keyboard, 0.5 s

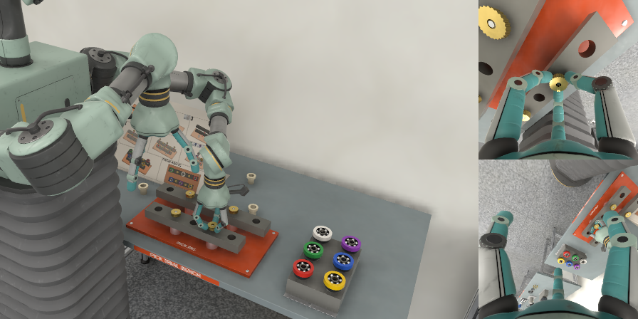R -142 525 824, 0 100 0, 45 0 89, 142, tips 0 -82 147, 71 41 147, -71 41 147. L -23 878 1070, 0 100 0, 68 0 -73, 24, tips 0 20 146, 17 -9 146, -18 -10 145. Base. Camera 971, 3 52 86, 100 -6 0

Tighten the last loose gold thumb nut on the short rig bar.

L> e64 x15
